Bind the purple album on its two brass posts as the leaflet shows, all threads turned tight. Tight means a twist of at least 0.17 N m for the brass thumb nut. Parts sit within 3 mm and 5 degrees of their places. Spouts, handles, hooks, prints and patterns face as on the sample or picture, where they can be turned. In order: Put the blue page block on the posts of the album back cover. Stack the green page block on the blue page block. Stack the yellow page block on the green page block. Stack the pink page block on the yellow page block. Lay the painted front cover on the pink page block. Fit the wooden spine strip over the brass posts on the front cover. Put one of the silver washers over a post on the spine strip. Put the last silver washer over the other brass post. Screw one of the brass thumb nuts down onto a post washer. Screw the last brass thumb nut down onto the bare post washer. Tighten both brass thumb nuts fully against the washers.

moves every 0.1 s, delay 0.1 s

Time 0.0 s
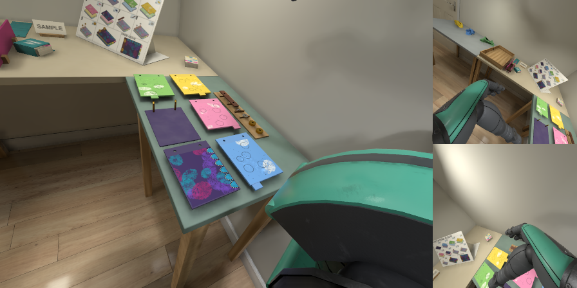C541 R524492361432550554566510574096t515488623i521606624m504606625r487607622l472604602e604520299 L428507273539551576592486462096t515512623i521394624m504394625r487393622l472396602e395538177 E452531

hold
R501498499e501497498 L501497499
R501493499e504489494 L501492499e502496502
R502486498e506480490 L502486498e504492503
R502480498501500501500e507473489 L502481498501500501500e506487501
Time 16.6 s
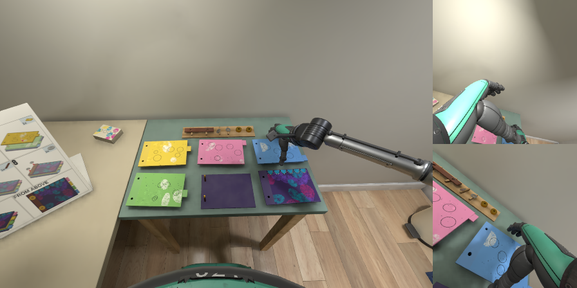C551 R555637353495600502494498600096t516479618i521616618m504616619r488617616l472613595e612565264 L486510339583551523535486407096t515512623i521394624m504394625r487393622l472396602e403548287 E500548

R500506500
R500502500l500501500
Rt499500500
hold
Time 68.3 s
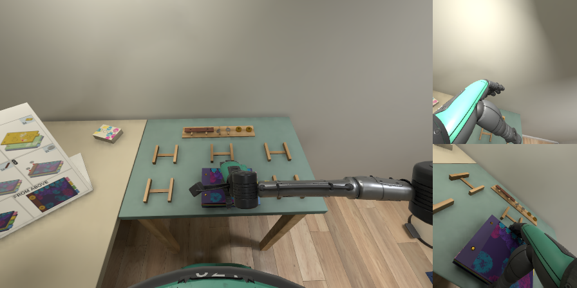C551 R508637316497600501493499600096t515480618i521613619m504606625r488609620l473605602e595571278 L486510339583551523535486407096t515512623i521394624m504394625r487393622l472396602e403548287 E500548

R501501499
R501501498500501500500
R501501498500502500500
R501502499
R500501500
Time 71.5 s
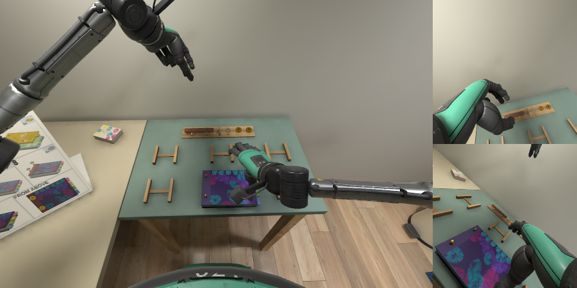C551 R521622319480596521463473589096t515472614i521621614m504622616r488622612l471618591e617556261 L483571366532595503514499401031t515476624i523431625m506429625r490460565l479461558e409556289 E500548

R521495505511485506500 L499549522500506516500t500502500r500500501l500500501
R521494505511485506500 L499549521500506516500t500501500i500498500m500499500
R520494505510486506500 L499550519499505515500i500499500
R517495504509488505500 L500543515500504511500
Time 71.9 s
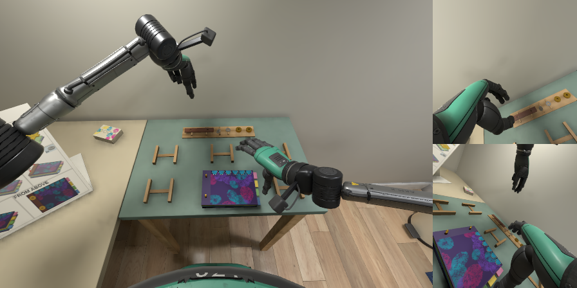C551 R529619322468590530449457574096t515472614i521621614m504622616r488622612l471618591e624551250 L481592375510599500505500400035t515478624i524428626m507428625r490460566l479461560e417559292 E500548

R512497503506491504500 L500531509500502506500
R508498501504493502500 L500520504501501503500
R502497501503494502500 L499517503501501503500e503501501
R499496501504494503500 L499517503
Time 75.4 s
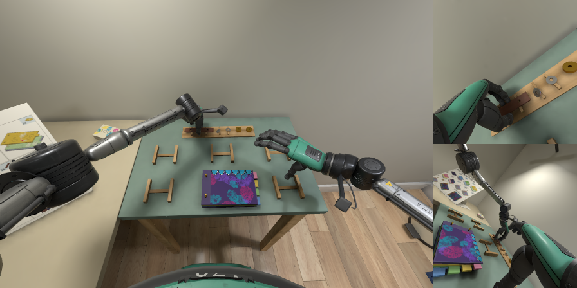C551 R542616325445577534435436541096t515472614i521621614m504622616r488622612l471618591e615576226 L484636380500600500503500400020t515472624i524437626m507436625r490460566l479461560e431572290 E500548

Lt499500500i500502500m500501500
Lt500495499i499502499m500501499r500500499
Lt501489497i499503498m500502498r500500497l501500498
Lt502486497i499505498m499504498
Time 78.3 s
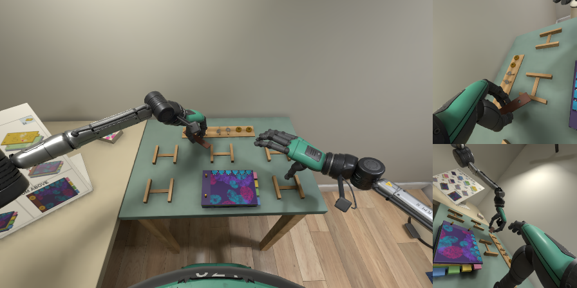C551 R542616325445577534435436541096t515472614i521621614m504622616r488622612l471618591e615576226 L484624355500600500433500426017t515471624i524439626m507438625r490457556l478458551e404565281 E500548

L500500478499519500500
L500500479499519500500
L500500478499520500500
L500500478499520500500
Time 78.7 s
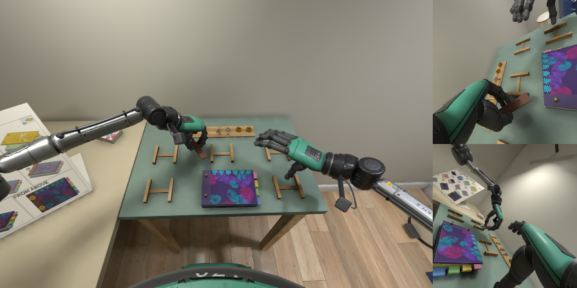C551 R542616325445577534435436541096t515472614i521621614m504622616r488622612l471618591e615576226 L484624346500600500415500447017t515471624i524439626m507438625r490457556l478458551e401564279 E500548

L500500478500520500500
L500500478500519499500
L500500478499519500500
L500501478499519500500
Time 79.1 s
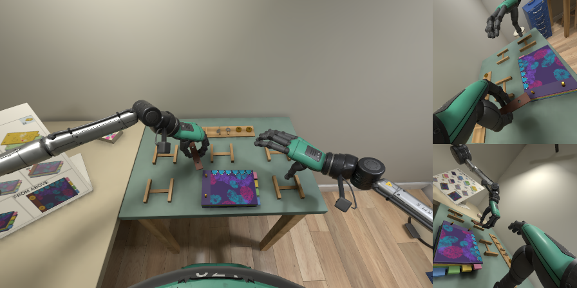C551 R542616325445577534435436541096t515472614i521621614m504622616r488622612l471618591e615576226 L484624336500600500403500475017t515471624i524439626m507438625r490457556l478458551e399564277 E500548

L501503480499518500500
L500507484500514500500
L500507490500509500500
hold
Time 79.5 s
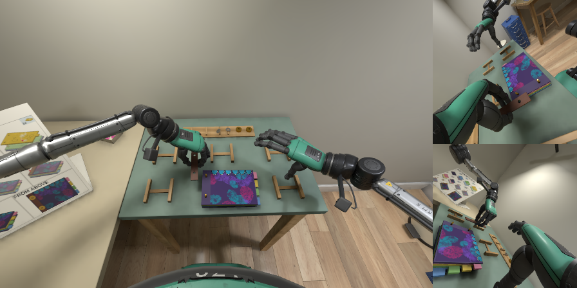C551 R542616325445577534435436541096t515472614i521621614m504622616r488622612l471618591e615576226 L484626330500600500400500494017t515471624i524439626m507438625r490457556l478458551e398565276 E500548

L500500499499501500500
L500500500
hold
hold
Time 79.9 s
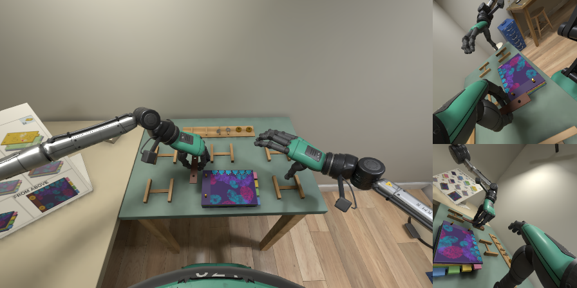C551 R542616325445577534435436541096t515472614i521621614m504622616r488622612l471618591e615576226 L484626329500600500400500497017t515471624i524439626m507438625r490457556l478458551e399565276 E500548

hold
L504499494500501500500
L509499487500502500500
L512500482500502500500
L513500480500502500500e499498500
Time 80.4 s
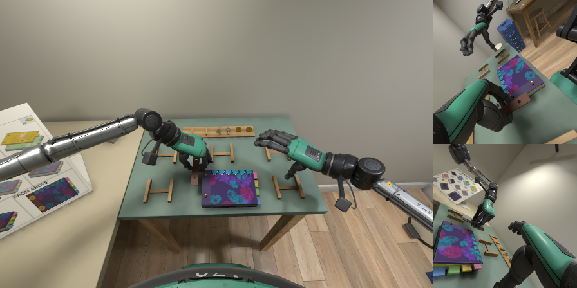C551 R542616325445577534435436541096t515472614i521621614m504622616r488622612l471618591e615576226 L486626326500600500400500498017t515471624i524439626m507438625r490457556l478458551e399566276 E500548

L514499479500502500500t500489497
L513499480500503500500
L510502483
L507505488499502500500
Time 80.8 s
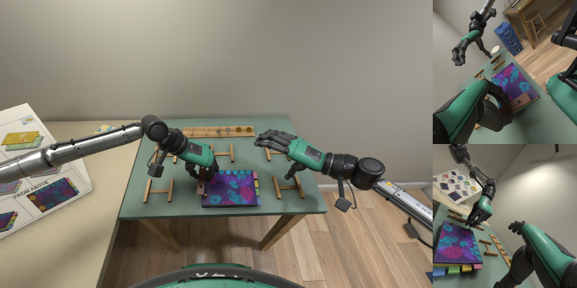C551 R542616325445577534435436541096t515472614i521621614m504622616r488622612l471618591e615576226 L492627317499600500400499502017t515471624i524439626m507438625r490457556l478458551e399566276 E500548

L504504494
hold
hold
hold
L500501499
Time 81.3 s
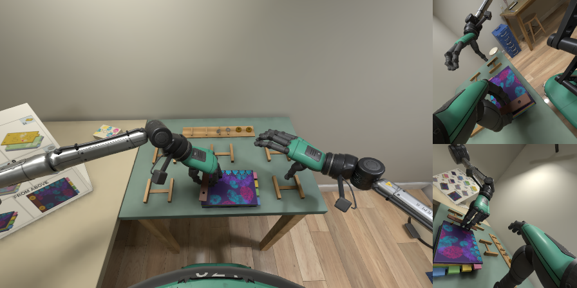C551 R542616325445577534435436541096t515472614i521621614m504622616r488622612l471618591e615576226 L493628315500600499400500503017t515471624i524439626m507438625r490457556l478458551e399566276 E500548

L500503499
L501504500
L501504501
L500503500
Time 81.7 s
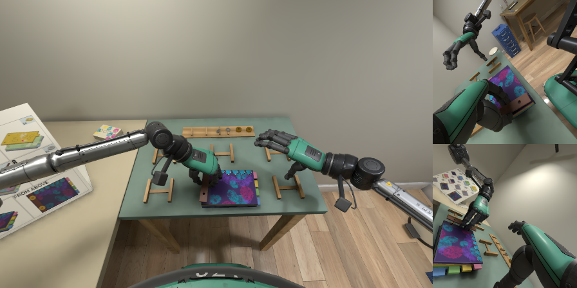C551 R542616325445577534435436541096t515472614i521621614m504622616r488622612l471618591e615576226 L493629315500600499400500503017t515471624i524439625m507438625r490457556l478458551e400567276 E500548

L500503500500500501500
L501503500500500504500
L503504501499500508500
L503505501497500507500
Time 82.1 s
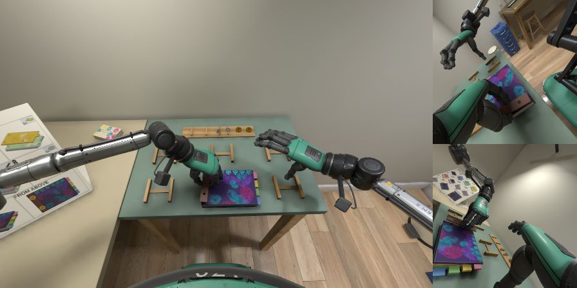C551 R542616325446577534435436541096t515472614i521621614m504622616r488622612l471618591e616577227 L494630316494600499400494503017t514471624i524440625m507438625r490457556l478458551e402567278 E500548

L501505501
L499503500500500498500t501493498i500504499m500503499
L498501498503500495500
Lm500502500
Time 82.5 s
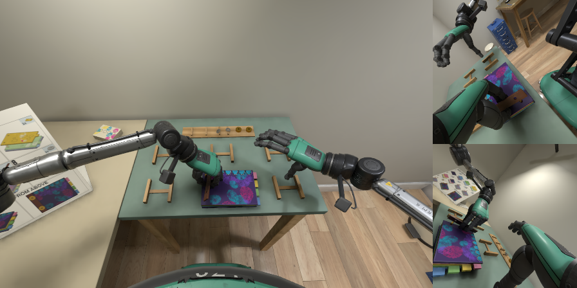C551 R542616325445577534435436541096t515472614i521621614m504622616r488622612l471618591e615576226 L493632315495600498400495503002t515461622i523445624m506443623r490457556l478458551e402568277 E500548

L499500499t500498500i500502500
Lt500497500m500502500
Li499503500m500502500
L500499500t501496499i499503499m500503499
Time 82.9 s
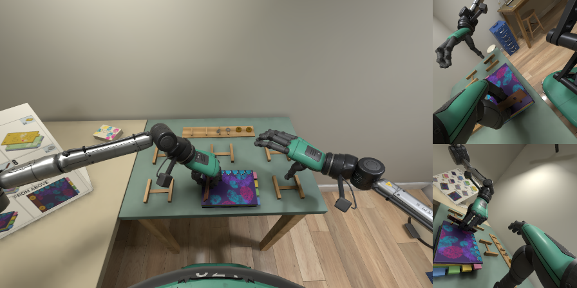C551 R542616325445577534435436541096t515472614i521621614m504622616r488622612l471618591e615576226 L493632315496600499400496503001t515461622i523446624m506444624r490457556l478458551e401568277 E500548

L500495500501499500500t501495499
L502490500i500503499m499503499
L509491500503496500500
L517495499506494500500t500497499i500502500m500502500
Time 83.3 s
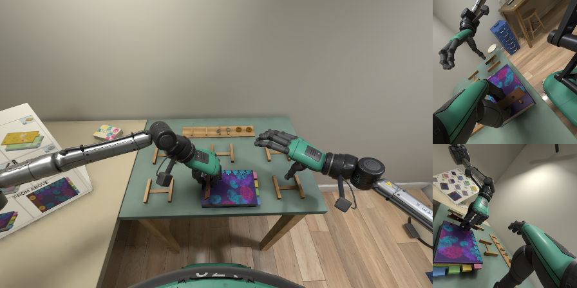C551 R542616325445577534435436541096t515472614i521621614m504622616r488622612l471618591e616576226 L495629316496600501400496500000t516458622i523448624m506446623r490457556l478458551e401567277 E500548

L521499498507492500500t500497499i499503499m500502500
L519502499506493500500t499503502i501501501m501500502r500503510l501503509
L512505499504495500500i501501501m500501502
L504507499t499501502i501502501m500502502
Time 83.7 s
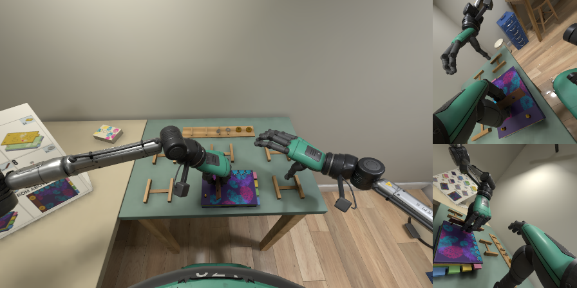C551 R542616325445577534435436541096t515472614i521621614m504622616r488622612l471618591e615576226 L502630315495599509401496490000t515461624i524448625m506447625r490460565l479462559e404570278 E500548

L500505500t500498501
L500502500t500497501
Lt500499499m500501499
Lt501494498i499504499m500504498r500500499l500499499
